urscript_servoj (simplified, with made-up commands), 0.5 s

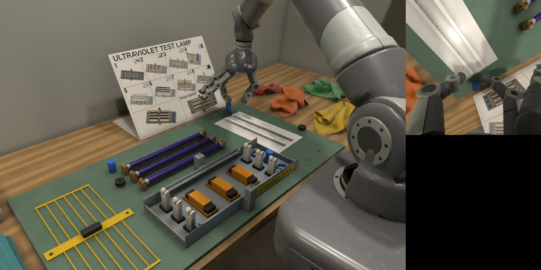R joints 26 52 -13 69 -5 71 -112, 641 -365 103, 3 4 -100, 64 77 5, 34, tips 0 -29 175, 30 125 157, 0 27 178, -30 124 158. Torso joints 800. Base. Camera -7 495 565, 59 -63 -50, -72 -69 1
servoj([0.4519, 0.9102, -0.2270, 1.2036, -0.0801, 1.2447, -1.9466])
rq_move(199)
set_thumb([0.000, -0.029, 0.175])
set_index([0.030, 0.125, 0.157])
set_middle([0.000, 0.027, 0.178])
set_ring([-0.030, 0.124, 0.158])
set_torso([0.800])
set_base([0.000, 0.000, 0.0000])

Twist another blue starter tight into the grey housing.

servoj([0.5278, 1.1701, -0.1364, 0.7167, -0.2613, 1.5249, -2.4065])
set_ring([-0.030, 0.125, 0.157])
set_base([0.000, 0.000, -0.0001])
